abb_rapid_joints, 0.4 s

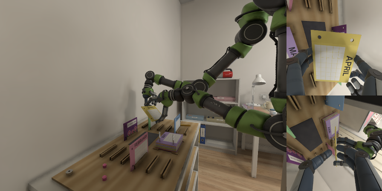R joints -6 36 73 29 -101 -144, 595 -27 202, -55 60 -58, -74 -3 67, 11, tips 0 -14 145, 12 14 146, -12 13 147. L joints -29 -11 120 -44 -34 -146, 552 62 173, 69 1 -72, 71 -18 68, 99, tips 0 58 146, 12 -58 147, -12 -59 147. Torso joints 644. Base. Camera 242 731 357, 48 -87 -11, -88 -48 -3
T_ROB_R: MoveAbsJ [-5.6,35.9,73.1,28.8,-101.0,-143.6], vmax, fine, tool0;
T_ROB_R: g_MoveTo 10.6;
T_ROB_R: Set_thumb [0.0,-14.2,145.0];
T_ROB_R: Set_index [11.5,13.6,146.4];
T_ROB_R: Set_middle [-11.5,13.5,146.8];
T_ROB_L: MoveAbsJ [-29.3,-10.8,119.8,-43.9,-34.1,-146.4], vmax, fine, tool0;
T_ROB_L: g_MoveTo 99.2;
T_ROB_L: Set_thumb [0.0,57.8,146.1];
T_ROB_L: Set_index [11.5,-58.4,147.0];
T_ROB_L: Set_middle [-11.5,-58.5,147.1];
Set_torso [643.8];
Set_base [0.0,0.0,0.0];

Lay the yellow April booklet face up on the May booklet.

T_ROB_R: MoveAbsJ [-9.2,35.4,79.5,14.1,-99.2,-151.3], vmax, fine, tool0;
T_ROB_R: g_MoveTo 14.7;
T_ROB_R: Set_thumb [0.0,-16.0,145.0];
T_ROB_R: Set_index [11.5,14.4,146.5];
T_ROB_R: Set_middle [-11.5,15.8,146.8];
T_ROB_L: MoveAbsJ [-29.1,-9.3,125.7,-28.8,-55.2,-156.5], vmax, fine, tool0;
T_ROB_L: g_MoveTo 84.2;
T_ROB_L: Set_thumb [0.0,39.3,147.1];
T_ROB_L: Set_index [11.5,-42.9,148.1];
T_ROB_L: Set_middle [-11.5,-44.0,148.2];
